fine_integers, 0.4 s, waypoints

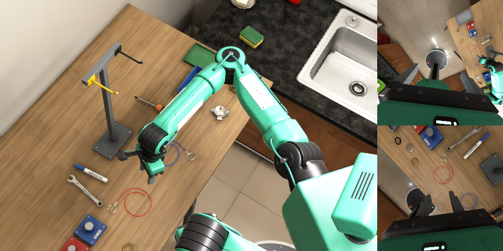R 469 -441 226, 12 9 -99, 15 -99 -7, 46. L 502 -7 739, 0 0 -100, 0 -100 0, 110. Camera 650 188 1781, -21 -43 -88, -94 33 6
46923,-44065,22626,-30432,-2152,-2007,4630,50195,-688,73923,-31396,-4,32,11000

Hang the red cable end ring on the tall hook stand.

56213,-43672,10980,-30991,-3449,-574,4630,50196,-664,73918,-31405,-5,25,11000
